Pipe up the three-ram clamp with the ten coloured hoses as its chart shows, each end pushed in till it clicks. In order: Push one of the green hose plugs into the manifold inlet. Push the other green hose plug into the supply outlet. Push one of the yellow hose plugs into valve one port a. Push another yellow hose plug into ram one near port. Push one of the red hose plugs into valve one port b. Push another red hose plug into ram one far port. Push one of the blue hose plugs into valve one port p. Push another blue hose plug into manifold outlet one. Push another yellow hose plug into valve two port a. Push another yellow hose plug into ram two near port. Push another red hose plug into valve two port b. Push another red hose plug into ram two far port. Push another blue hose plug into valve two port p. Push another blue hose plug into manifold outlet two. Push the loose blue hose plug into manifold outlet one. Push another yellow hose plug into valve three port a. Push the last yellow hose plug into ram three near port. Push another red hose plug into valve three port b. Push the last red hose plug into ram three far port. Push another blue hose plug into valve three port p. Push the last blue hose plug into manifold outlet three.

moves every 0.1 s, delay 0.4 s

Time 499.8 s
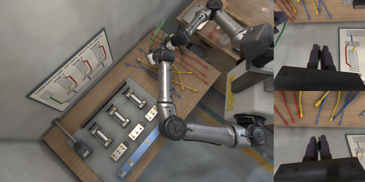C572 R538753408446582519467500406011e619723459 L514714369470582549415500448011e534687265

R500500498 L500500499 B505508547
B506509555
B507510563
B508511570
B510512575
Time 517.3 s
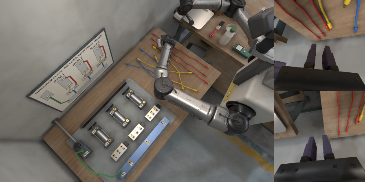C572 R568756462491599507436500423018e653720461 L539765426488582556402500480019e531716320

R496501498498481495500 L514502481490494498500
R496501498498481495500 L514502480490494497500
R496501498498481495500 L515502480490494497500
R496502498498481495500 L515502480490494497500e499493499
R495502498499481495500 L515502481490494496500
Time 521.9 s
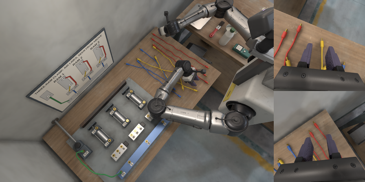C572 R540763448469579552586500551035e629711453 L598774347567567467455500410036e525737293

R496521495503485503500 L503513495499498498500
R497515496502491502500 L501508498499499499500
hold
R499501500
hold
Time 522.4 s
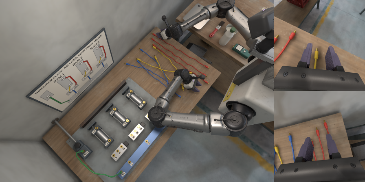C572 R537769445451574545567500574035e633715455 L603780342575558469461500408036e527745285

L500502500500500501483
L502509501501498503500
L504517503502497504500
L504519502502498504500
L502517501
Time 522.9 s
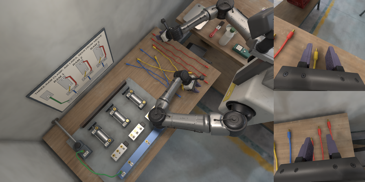C572 R537772445447573543563500577035e634716455 L603781341576557469462500407036e527745285

L500512501
L500509500
L500505500
hold
L500502500500499500481
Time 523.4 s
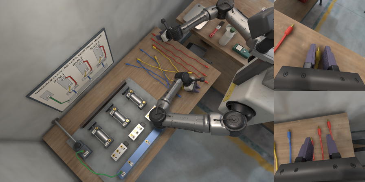C572 R537772445447573543564500577035e634716455 L604789342574562472465500406019e529748285

hold
hold
hold
hold
hold
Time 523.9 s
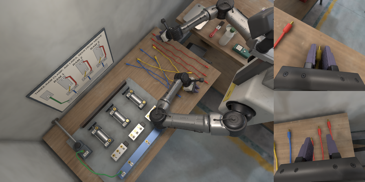C572 R537772444447573543564500577035e634716455 L604790342574561473465500406013e529749285

hold
hold
L499488499501502500500
L497475496500504500500
R500499500 L490470489500509499500
L483474482499513498500
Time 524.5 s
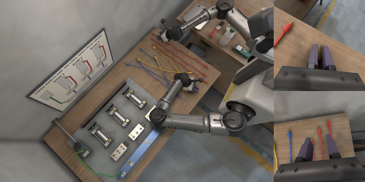C572 R537772444447573543564500577035e634716455 L604790342574561473465500406011e529749285

L480484477499516498500
L481494477498517498500
L481504478498517498500
L481511479499516499500
L485520483499513499500
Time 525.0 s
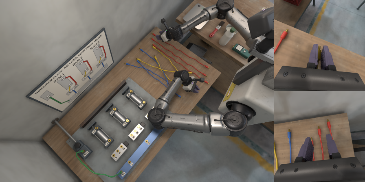C572 R537772444447573543563500577035e634716455 L597778334568560458447501415011e525742283

L490525488499509500500e502505500
L495523494
L498517499500502500511
L499509500
L500503500
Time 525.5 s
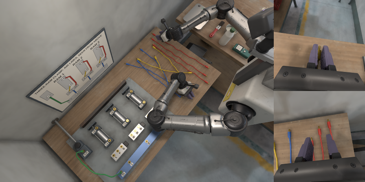C572 R537772444447573543564500577035e634716455 L590786325559557443430500429011e525742281

hold
hold
hold
L500499500500500500506
L500490500
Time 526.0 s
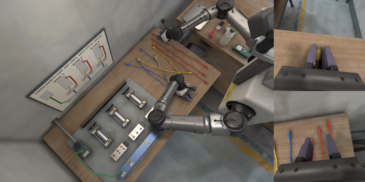C572 R537772444447573543564500577035e634716455 L589790325558557442429500430022e526744281

L500481500
L499485500
L499494500
hold
L501500500
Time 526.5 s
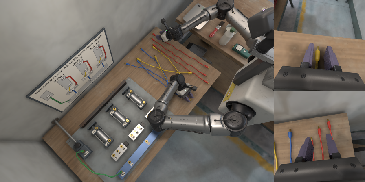C572 R537772444447573543564500577035e634716455 L589786325558557442429500430028e525742281

R500499500 L500498501500500500507
R501493499 L499488508500504500500
R504486497 L497477515500509500500
R507479496 L496469524500513500500
R509476495 L494468528500515500500e500473543
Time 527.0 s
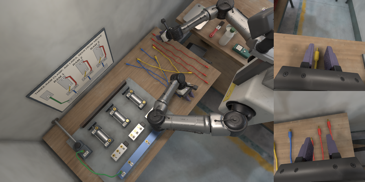C572 R537772444447573543564500577035e634716455 L589784325558557442429500430028e525741281

R511480491 L494475530500516500500e502464549
R513489488 L494488529500516500500e506462550
R511506490 L495507527500516500500e511472546
R509520494 L496523523500514500500e516482543
R505528496 L498529515500508500500e514492530
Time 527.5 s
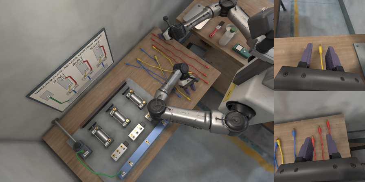C572 R541762441447573543563500577035e637711457 L586770338541557429413500450035e525730300

R502525497 L499525507501504501500e509500516
R500515498 L498515501
R500506499
hold
hold
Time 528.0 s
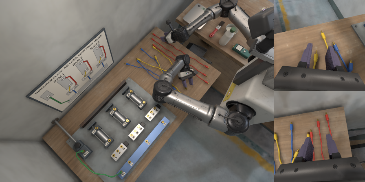C572 R545770439447573543564500577035e638715457 L585780347529557423406500465035e531722318

hold
hold
L502510500502499500483
L504519500504499501500
L504520500
L503516500
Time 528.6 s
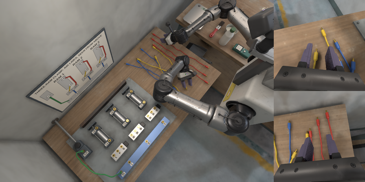C572 R545772438447573543564500577035e638716457 L585781347528558423406500465035e531722319

L501512500
L500509500
hold
hold
L500503500501500500482
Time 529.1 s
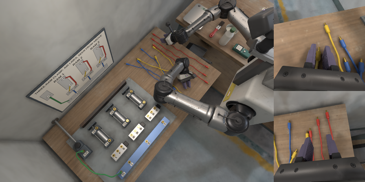C572 R545772438447573543564500577035e638716457 L586790347528560426406500465018e532727319

hold
hold
hold
hold
hold
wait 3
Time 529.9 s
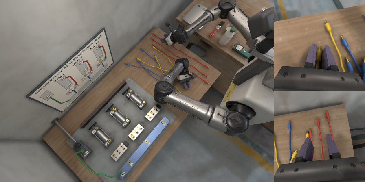C572 R544772438447573543564500577035e638716457 L586790347528560425406500465014e532728319

hold
R497502489503500503500 L504498496506500502500
R493506478506500507500 L506494491512500504500
R490514469507499509500 L507492482515500505500
R489519469507500509500 L507493476516500506500
R490520476506500508500 L508495474516500506500
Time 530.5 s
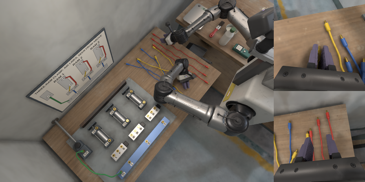C572 R544772437446572545564500577035e637717456 L586790346527563427406500465011e532727318

R494517484504500505500 L509497476515500505500
R498510493502500503500 L507499486510499503500
R500503498501500501500 L503499495
hold
hold
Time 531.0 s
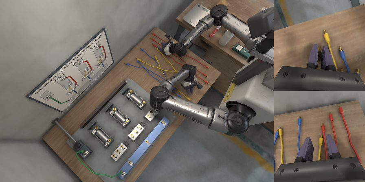C572 R539780424437558551563500577035e628727450 L590787335519583448406500465011e525720307

hold
hold
R499501501500503500483
R499503502500507500500
R499507502500511500500
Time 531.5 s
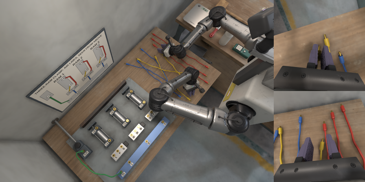C572 R539781423437557552563500577035e628728449 L591787334519585451407500464011e524720306

R499509503500513500500e487507489
R499511502500512500500
R499511502500509500500
R500512501500506500500
R500512501
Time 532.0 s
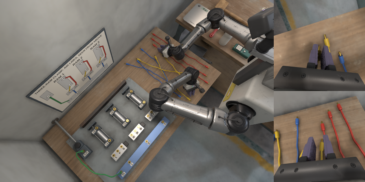C572 R539784424446557561575500566018e624730446 L591787334519585451407500464011e524720306

R500511500500501500500
R500508501
R500507501500500500481
hold
hold
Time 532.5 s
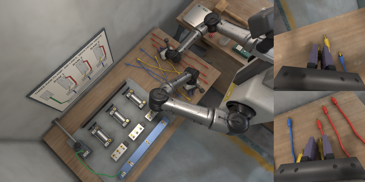C572 R538789425450557565580500560019e621734442 L591787334519585451407500464011e524720306

hold
hold
L499500499
hold
hold
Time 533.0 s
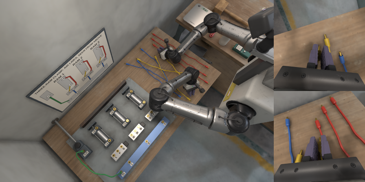C572 R539789425451557566580499560012e621734442 L591787334519585451407500464011e524720306

hold
R498499499
R498493498
R495491496
R493492495
R490498494
R490504493
R494508495
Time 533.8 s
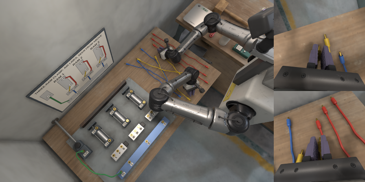C572 R538787424450557565580500560012e621733443 L591787334519585451407500464011e524720306

R499508498500500500510
R501505500500500500507
hold
hold
hold
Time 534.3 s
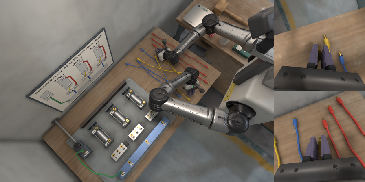C572 R534789422451557565580500560012e618735439 L591787334519585451407500464011e524720306

hold
hold
R500503500
R499505500500500500481
hold
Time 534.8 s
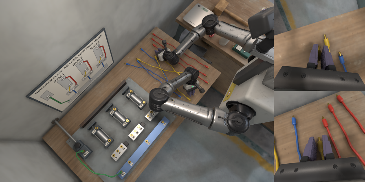C572 R535789422451557565580500560019e618735439 L591787334519585451407500464011e524720306

hold
hold
hold
hold
R500493499495501496500 L499495500503500501500
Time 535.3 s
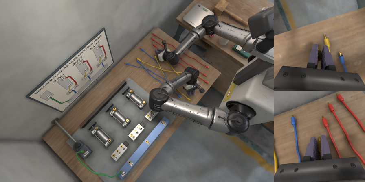C572 R534790422451557566580500560012e618736439 L591787334519585451407500464011e524720306

R500483499490501493500 L499490500506500502500
R497475498487503491500 L497485501509500503500e495483494
R496474498486504490500 L496484502510500504500e494480493
R494475496485507490500 L493483502511500504500
R493477496486509491500 L491483502511499504500
R491480494486510492500 L488483503511499504500
R489482494487512493500 L484484504511499505500
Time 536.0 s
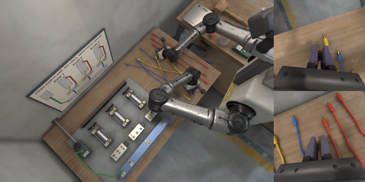C572 R534782421461573556582500557012e617730441 L590782334515591461407500464011e522714303

R488485495488513494500 L480486505511499505500
R488487494489514495500 L476487505511498504500
R488489493489515496500 L471488506511498504500
R487491493490515497500 L467490508510498504500
R486492494490516498500 L466493508509498504500
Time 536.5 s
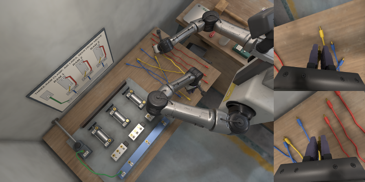C572 R529771419482589542592500540012e610725436 L583773336508598480407500463011e519705294

R487492495491516499500 L466495508507498503500
R487493494490516499500 L465497509506497503500e498492477
R487494494490516499500 L465498509506497503500
R487495494490516500500 L465498509506498503500
R488495494490516501500 L465498508506498503500
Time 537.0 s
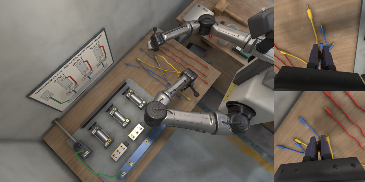C572 R523767416496596528599500516012e602724428 L568769339502600496408500460011e517701279

R489495494490516502500 L465497508507498504500
R489495495490515502500 L466497509507497504500
R489496495490515503500 L465497509507497503500
R489496494490515504500 L465498509507498504500
R489496494490515504500 L465498509507498504500e501500489
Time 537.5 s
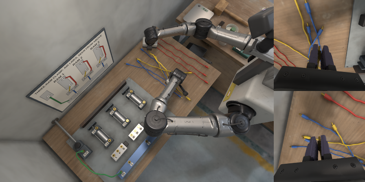C572 R516764412502600509599500484012e596722420 L548767344496600508410500455011e517699268

R489496494490515504500e499497498 L466498509507497504500e500499491
R490496494490515505500e500499501 L465497509507497504500e502500491
R490496495490516506500 L465496509508498504500e501502492
R491498494490516506500 L465498509508498505500e501502493
R491497493491515507500 L465498508508497505500
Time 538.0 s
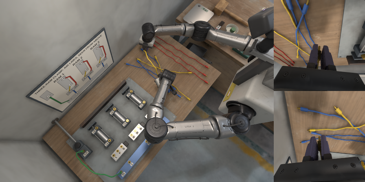C572 R510762409496599490590500457012e593722416 L529766348489597520413500451011e517700262

R491497493491514507500 L465497509507497505500
R491497494491515508500 L465497510507497505500
R491497494492515508500 L465498510508498505500
R491497493493515509500 L465498509508498505500
R491498492493515509500 L465497508508498505500
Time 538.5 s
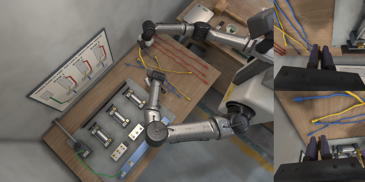C572 R506760406481596478577500436012e595725418 L512765352481593531415500448011e518701259

R491498492493515510500 L466497509508497505500e499503503
R492498493494514509500 L470498509507497505500
R493498494495512508500 L475498507505498504500
R496500496497507505500 L485499504503499502500
hold
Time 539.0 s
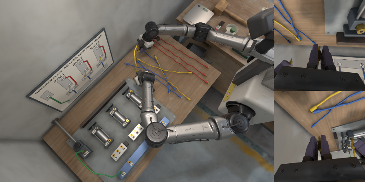C572 R501759402460588473556500417012e600732421 L494763357472586542417500444011e518704259

hold
hold
hold
hold
B500501503
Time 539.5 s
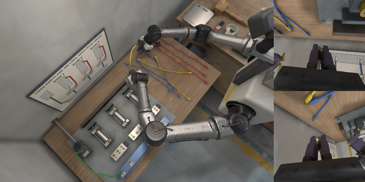C572 R498758400449582474544500410012e602736422 L485763359467582547418500442011e517705260

B500504512
B501507525
B502511538
B503515550
B504519560
B506521568
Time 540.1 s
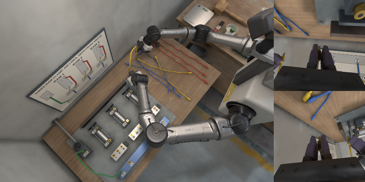C572 R494758392450582472549500413012e597736419 L483763350465582545421500438011e518705255

B507523574
R500499500 B508524578
B510523579
B511522578
B512520574
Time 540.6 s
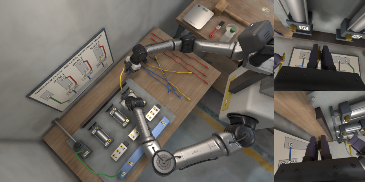C572 R474758350457582462566500425012e569736397 L472763308456582537436500423011e528705219

B512518569
B511515561
B509512551
B508509539
B506506526
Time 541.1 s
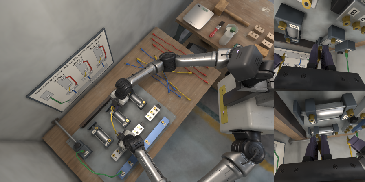C572 R460758288470582451585500447012e539736364 L471763247447582522461500408011e548705182

B503503513
hold
hold
hold
hold
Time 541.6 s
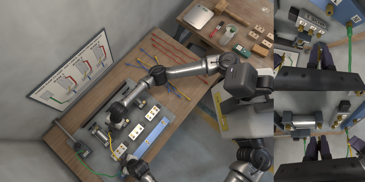C572 R459758266475582448590500457012e527736347 L474763226445582517471500404011e560705168

hold
hold
hold
hold
hold
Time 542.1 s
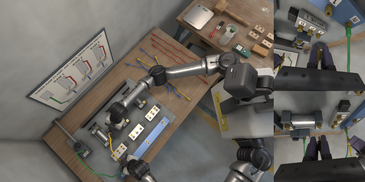C572 R459758267475582448590500457012e528736348 L474763227445582517471500404011e560705168

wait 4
R495508492 L490507505
R491515483500501500500 L479514510
R489518478 L473517512
R489516480 L474515510
R492514485 L482515506
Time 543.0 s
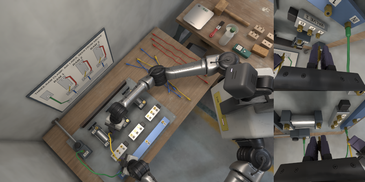C572 R459758267475582448590500457012e527736346 L474763227445582517471500404011e559705169

R496512491 L489513503
R499508496 L496508501
hold
hold
hold
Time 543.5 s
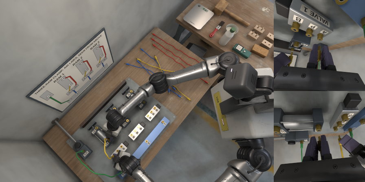C572 R454766257475582448590499456012e529734333 L462771231446582517471500404011e551711178

hold
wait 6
R499503500 L499504501
R499506500 L499507501
R500507500 L500508501
R500507500 L501507500
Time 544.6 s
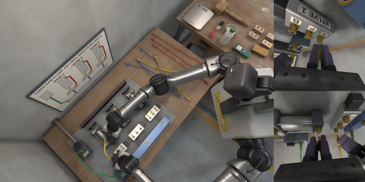C572 R454768257475582448590500456012e529734333 L462773231445582517471500404011e551711179

R500508500 L500508500
R500509500 L500509500e499502502
L500507500500501500500e498500502
R500505500
hold
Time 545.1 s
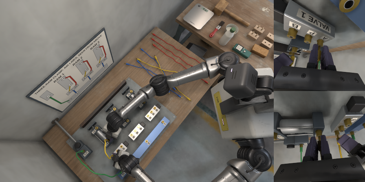C572 R454772257475582448590500456012e529735332 L462776232445582517471500404011e551714179

hold
R500507501 L501508500
R501511502 L502512500
R501514503 L502515500
R502516503 L503517500
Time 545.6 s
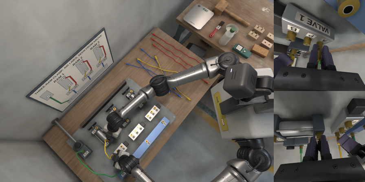C572 R454772257475582448590500456012e530736332 L462777232445582517470500405011e551713179

R502516503
L504516499
R502511504
R502510504503501499500 L504511499
R501504502 L502505500
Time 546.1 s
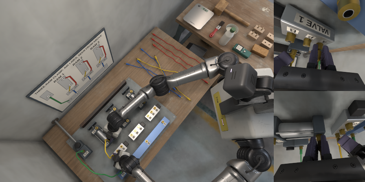C572 R454774257474581447590500456012e530738333 L462779232444581518470500405011e551715179

R500498501 L500499500
R500497500 L500497500
hold
hold
hold
